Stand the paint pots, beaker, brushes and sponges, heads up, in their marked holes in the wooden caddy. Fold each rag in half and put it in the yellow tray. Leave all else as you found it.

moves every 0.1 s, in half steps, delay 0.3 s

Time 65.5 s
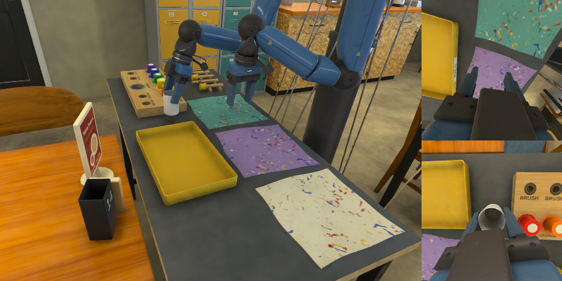C533 R470605473472594481443500582053e546563536 L528600458495600502587503549060e605570454

R443484574500514500500
R437496579500516500500
R438502581500516500500
R440500580500514500500
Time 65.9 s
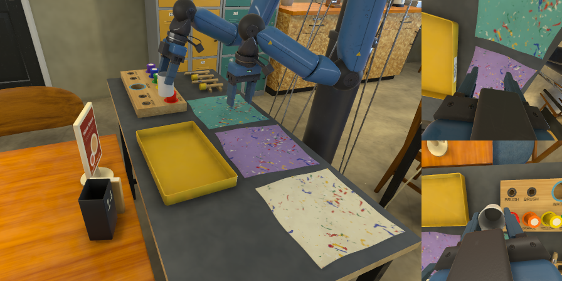C533 R463592482471594482448500585053e542562536 L528600458495600502587503549060e606570454

R439500578500514500500
R439502578501514502500
R440502580503514501500
R440502580502516499500
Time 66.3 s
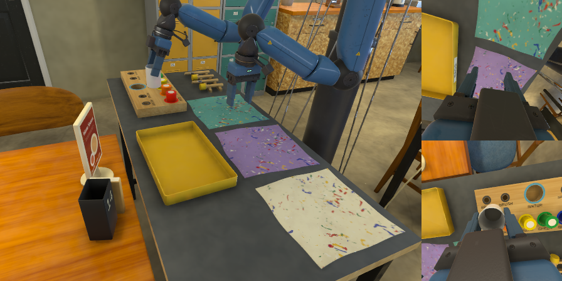C533 R449592500470594485458501591053e537561541 L528600458495600502587503549060e606570454

R441500575500514500500
R449504568501512502500
R462516551501510502500
R475526533501506502500
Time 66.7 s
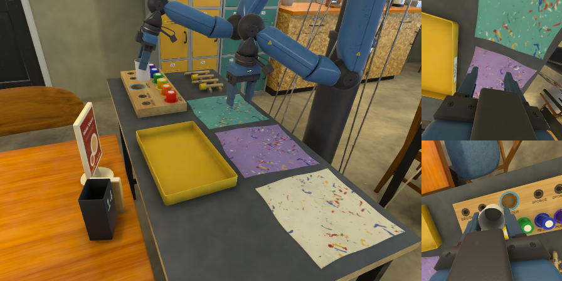C533 R435593518468594489468500595053e529558545 L528600458495600502587503549060e606570454

R488534519500504500500
R496536509
R499534503
R500526500
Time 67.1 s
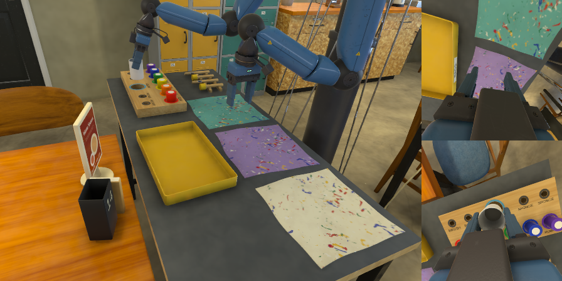C533 R427598528467594491474500597053e524555549 L528600458495600502587503549060e606570454

R500512500
hold
hold
hold
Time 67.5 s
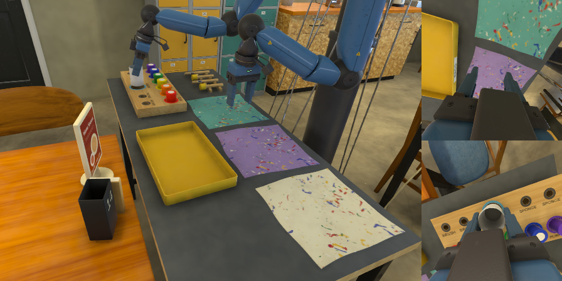C533 R427604528467594491475500597053e524555549 L528600458495600502587503549060e606570454

R500500500
R500502500
R500506500
R500510500501500502500
R500510500
R502510499
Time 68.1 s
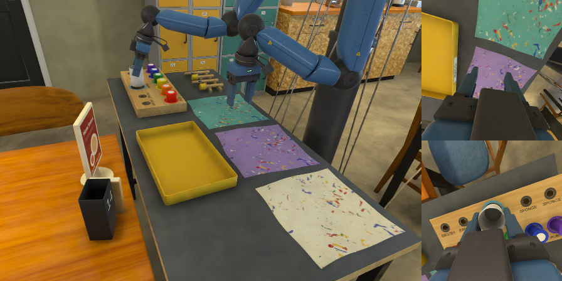C533 R427605528467594491475500597053e524555549 L528600458495600502587503549060e605570454

R500510500
R500510500
R501510502
R501510502
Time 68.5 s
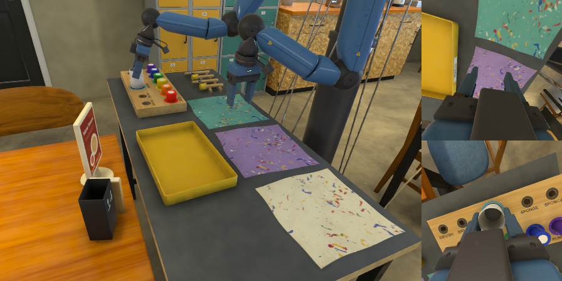C533 R427607528467594492475500597053e524556549 L528600458495600502587503549060e605570454

R500510500
R500510500
R500510500
R500510500
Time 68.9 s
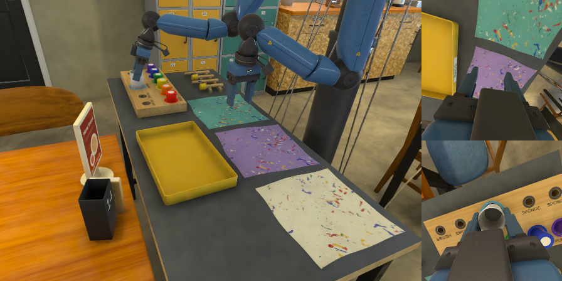C533 R427610528467594492475500597053e525556549 L528600458495600502587503549060e605570454

R500510500
R500510500
R502510499
R503514501
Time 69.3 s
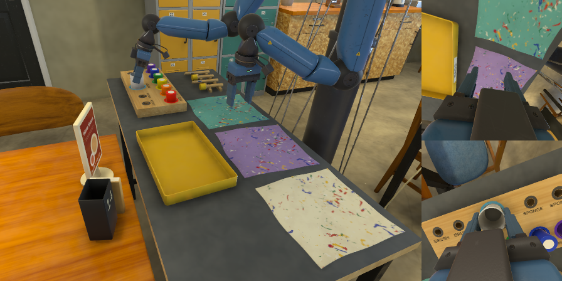C533 R427612528467594492475500597053e524556549 L528600458495600502587503549060e605570454

R500500500
hold
hold
hold
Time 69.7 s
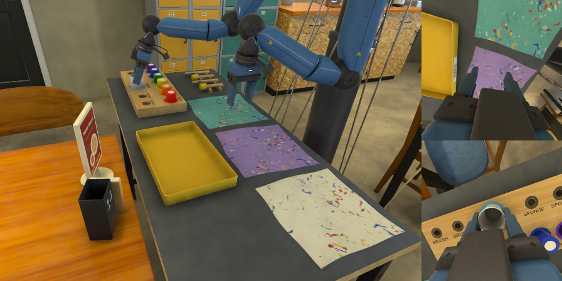C533 R426613528466594492475499597053e524555549 L529600458495600502587503549060e606570454

hold
hold
R503500501500500500515
hold
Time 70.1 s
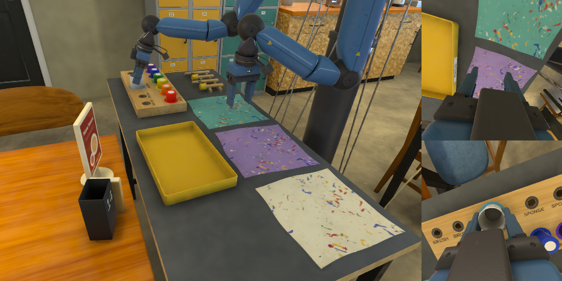C533 R426613528467594492475500597053e524556549 L528600458495600502587503549060e605570454

hold
hold
hold
hold
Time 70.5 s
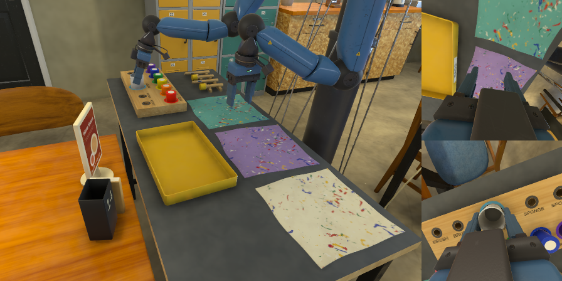C533 R427613528467594492475500597053e525556549 L528600458495600502587503549060e605570454

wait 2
R500496500 L500496500
R500484500e497482499 L500484500e500484500
R500468500e497464499 L500468500e500466500
R500454500e500456500 L500454500e500458500
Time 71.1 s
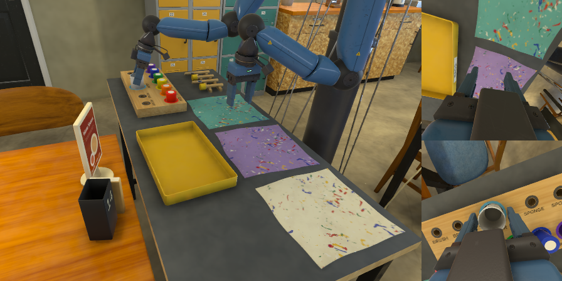C533 R427613528467594492475500597068e525556549 L528600458495600502587503549060e605570454

R502446499e500458500 L503446501e498458501
R500448500e500458500 L502448499e500458500
R500456500e498458501 L500456500e500458500
R500460500e500458500 L500460500e500458500
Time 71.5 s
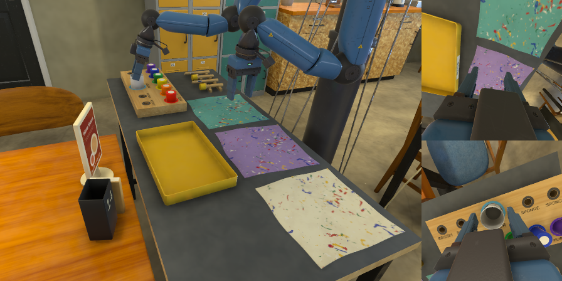C533 R427606528467594492475500597068e525550549 L528593458495600502587503549060e605564454

R500462500e500458500 L500460500e500458500
R500470500e500458500 L500470500e504458500
R500484500e500474500 L500486500e504474500
hold
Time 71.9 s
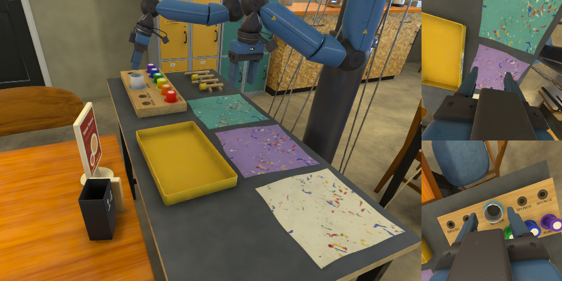C533 R427596528467594492475500597068e525540549 L528582458495600502587503549060e605554454

L500498500
R500498500
hold
R501498502500500500496
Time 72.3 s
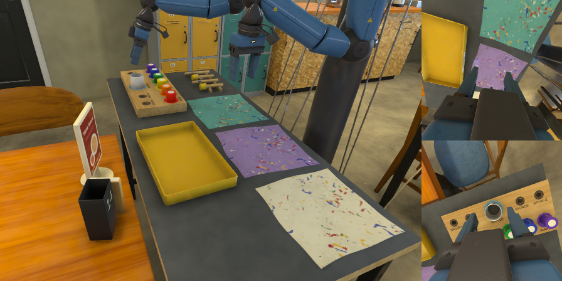C533 R427592528467594492475500597068e524534549 L528579458495600502587503549060e606548454

R504500502499504498500
R507500505498508497500
R511502507500514496500
R516504512499520494496
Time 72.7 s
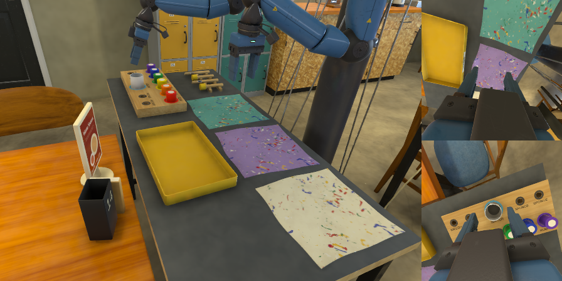C533 R427592528467594492475500597068e525534549 L528578458495600502587503549060e605548454

R521506513497526490500
R524508518496530489496
R527510519498532488500
R527508519498532488496
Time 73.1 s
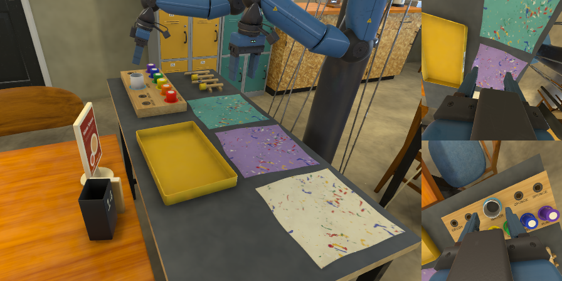C533 R429592530469595494485501599060e525535549 L528578458495600502587503549060e605548454

R529508518498532488500
R529508518499534489496
R529508518499534489500
R529508518499534489496
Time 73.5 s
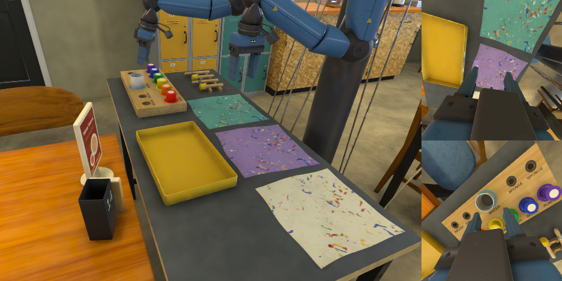C533 R435594534477597498509504599052e527536550 L528578458495600502587503549060e605548454

R529508518500534488500
R529508518501534490496
R530508520501534490500
R530508520501534490496
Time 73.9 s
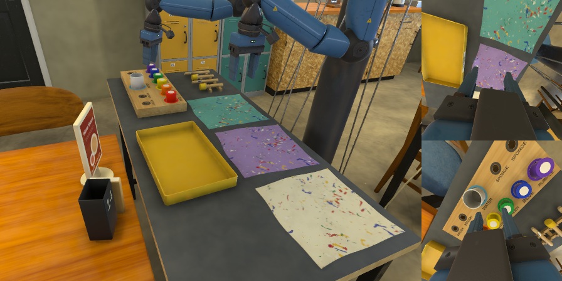C533 R441596538485599502535504593044e529537551 L528578458495600502587503549060e605548454

R530506517504534491500
R529508516504534491500
R529508516504534491500
R530508517504534491500
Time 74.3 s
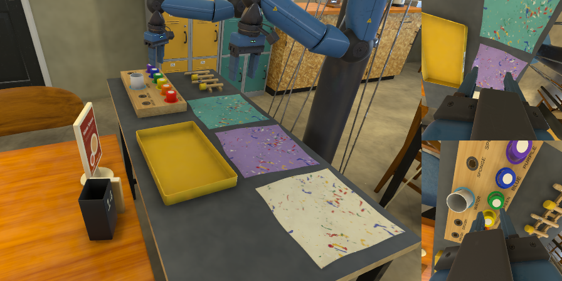C533 R448598543494600505559499581036e530538552 L528578458495600502587503549060e605548454

R530508517505534493500
R530508517507534492497
R530508517507534492500
R532510516507534492500
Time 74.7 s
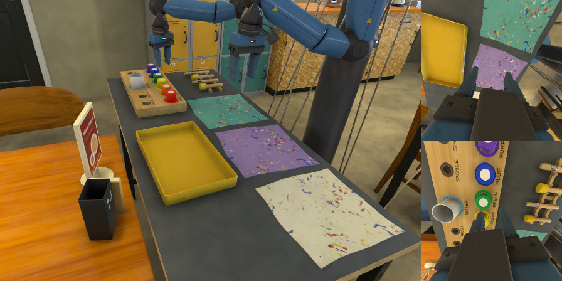C533 R454600546503600509578492562036e532539553 L528578458495600502587503549060e605548454

R532510516508532493500
R530510517509532492500
R529510516509534492500
R531508515510534494500
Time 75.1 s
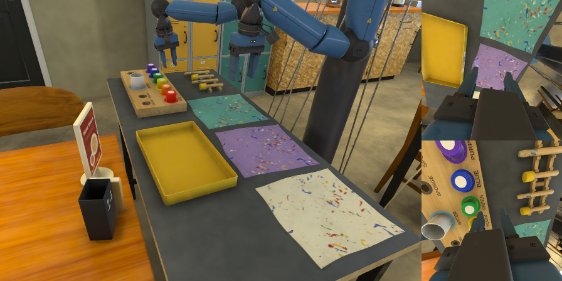C533 R461602550511599512591485539036e533540554 L528578458495600502587503549060e605548454

R533510514510532494500
R531510515510532494500
R531512515512532493500
R531512515513532495500
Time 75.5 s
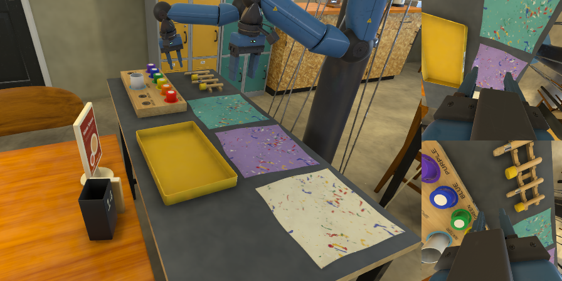C533 R468604554520597515597478513033e535541554 L528578458495600502587503549060e605548454

R531510515513532495500
R531510515515532494500
R531510515515532494500
R532512512516532496500
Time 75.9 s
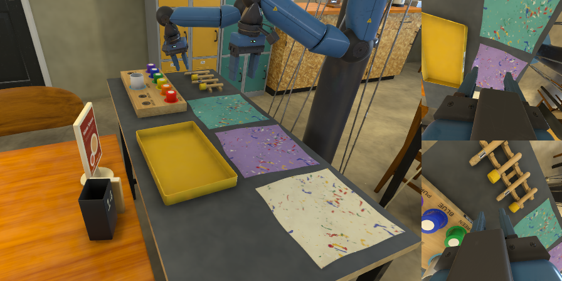C533 R475607557528594518596474487033e537541555 L528578458495600502587503549060e605548454

R532512512516532496500
R532512512516530496500
R530512513516530496500
R530512513518530495500
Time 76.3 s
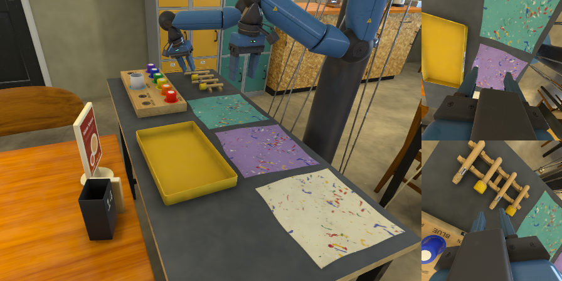C533 R482610560537591520588473460033e539542556 L528578458495600502587503549060e605548454

R529510511519530496500
R531510510519530496500
R532510512520528495500
R532512512520528495500
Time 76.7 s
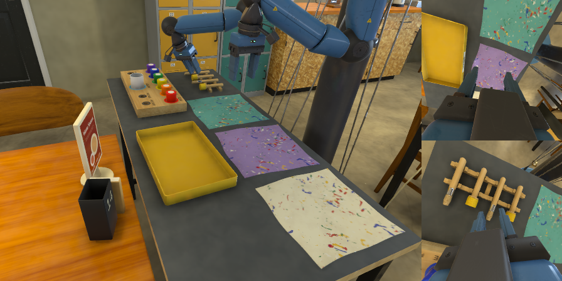C533 R489613563545586522575477438033e540542556 L528578458495600502587503549060e605548454

R531512510521528497500
R528510509521528497500
R526508509519524496500
R523508508514520497500
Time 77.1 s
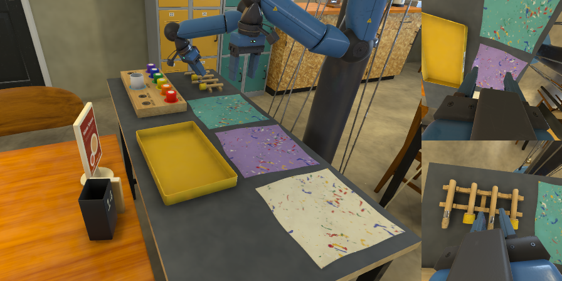C533 R496615565553581524558486420033e541543557 L528578458495600502587503549060e605548454

R517506506511516499500
R511504503508510498500
R505502502504504500500
hold
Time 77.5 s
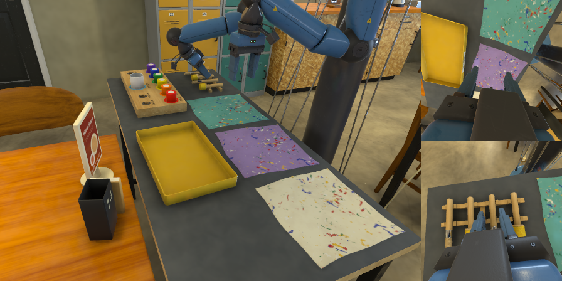C533 R501617567559577524541497409033e541543557 L528578458495600502587503549060e605548454

R502500499500500500500
hold
hold
R501504502
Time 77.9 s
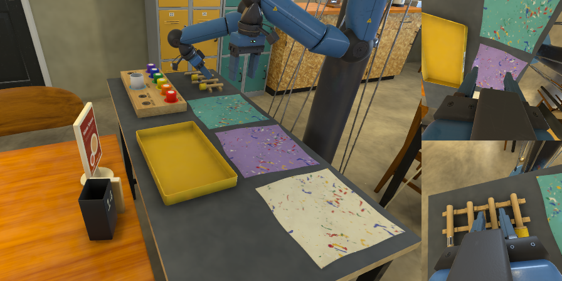C533 R503618568561576524537501407033e541543557 L528578458495600502587503549060e605548454

R504512502
R508518502
R508522502
R508520502
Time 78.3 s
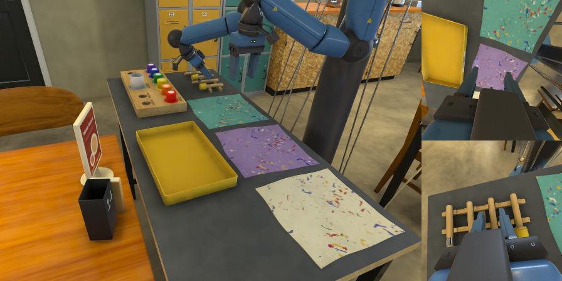C533 R503618568561575524537500407033e541543557 L528578458495600502587503549060e605548454

R505518502
R505512502
hold
hold
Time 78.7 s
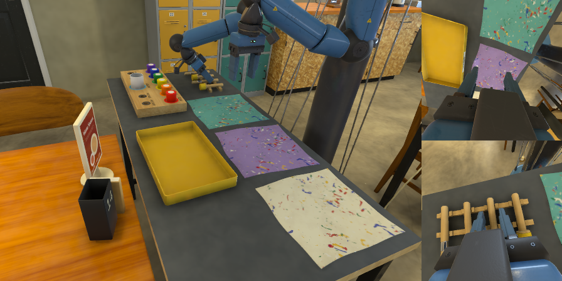C533 R505623568561575524537500407033e541543557 L528578458495600502587503549060e605548454

R500498500498500501494
hold
hold
R500500500
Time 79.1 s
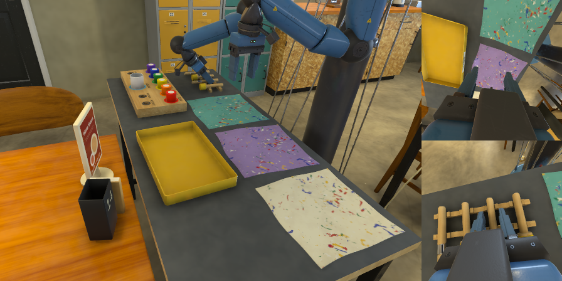C533 R506624568561575524537500407033e540543557 L528578458495600502587503549060e605548454

R500500500502500499494
R500500500500500500494
R500500500500500500494
R500500500500500500494
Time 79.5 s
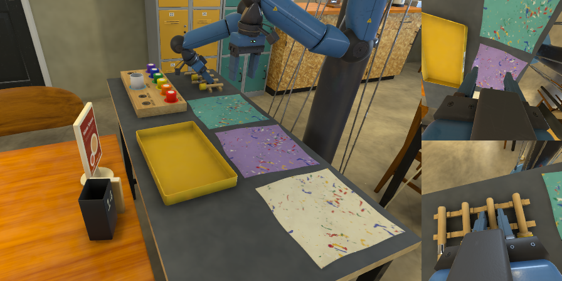C533 R506624568561576524537500407027e541543557 L528578458495600502587503549060e605548454

R500498500500500500494
R500498500500500500495
hold
R500500500500500500495
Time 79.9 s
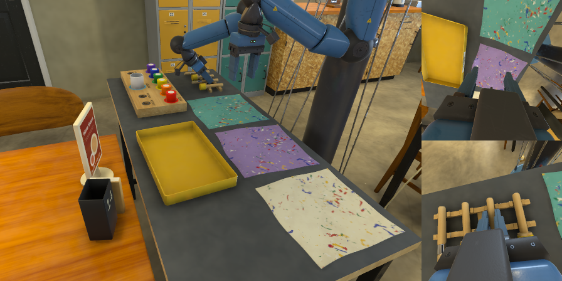C533 R505624568561576524537500407015e540543557 L528578458495600502587503549060e605548454

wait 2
R500488500
R498478497498500501500
R489470485495500507500
R477464472492498514500
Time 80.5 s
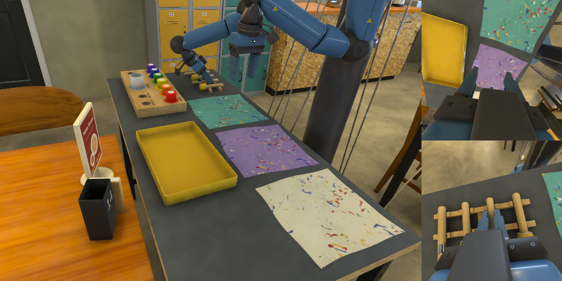C533 R505624568561576524537500407014e540543557 L528578458495600502587503549060e605548454

R467462459487496521500
R463460450484494525500
R458460446484494528500
R457460444482496529500
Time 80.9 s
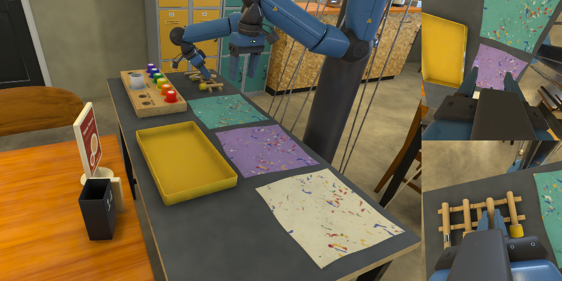C533 R502617564554581521538499407014e545544557 L528578458495600502587503549060e605548454

R457462444482496529500
R457464444482494529500
R457466444482494529500
R457468444482494529500
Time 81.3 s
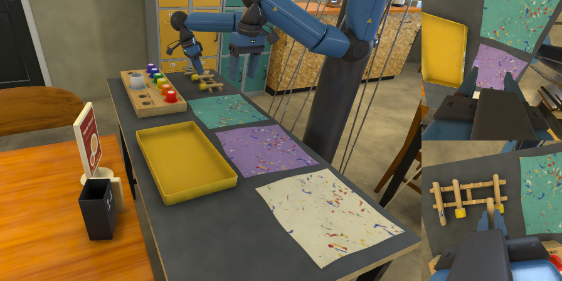C533 R492608552534593511542495410014e551546556 L528578458495600502587503549060e605548454

R458472446482494529500
R459474447482496529500
R460476449482496529500
R462480448482494529500
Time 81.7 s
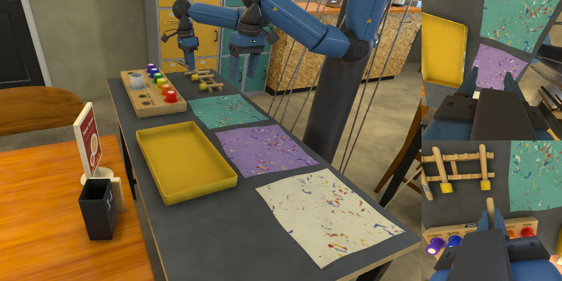C533 R482601539512599499548493413014e553547555 L528578458495600502587503549060e605548454

R462484448482494529500
R463484450482494529500
R462486448483494530500
R462488448483496530500
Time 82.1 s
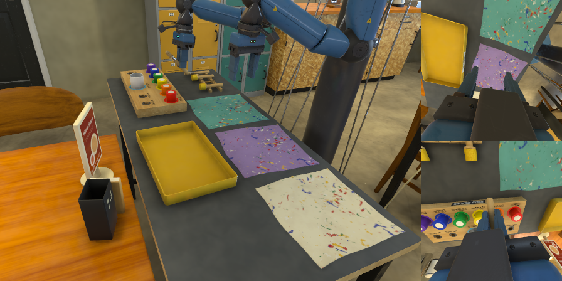C533 R474596527491599486553493416014e556547555 L528578458495600502587503549060e605548454

R463490450482494529500
R463494450482494529500
R463496450483494530500
R462496448483494530500
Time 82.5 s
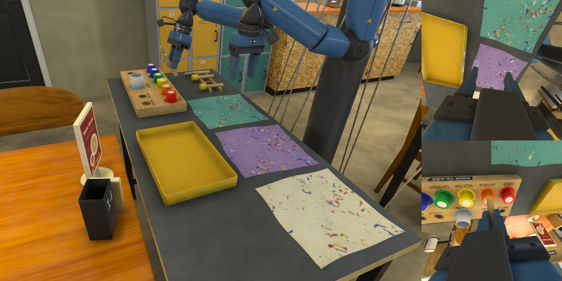C533 R465593516471591472558494419014e558547555 L528578458495600502587503549060e605548454

R455500441482496529500
R449506435483496526500
R451514438487496521500
R457522448491496517500 L500500500
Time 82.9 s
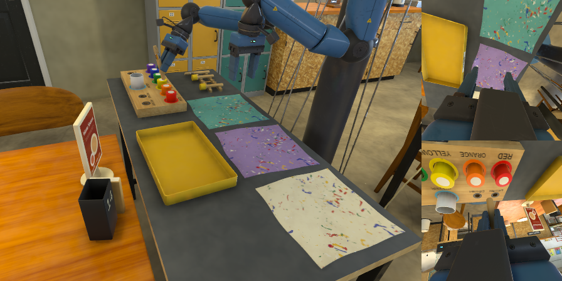C533 R456592504453578459563497422014e560548554 L528578458495600502587503549060e605548454

R471530466494498510500
R485536481
R494540494499500503500
R500540500
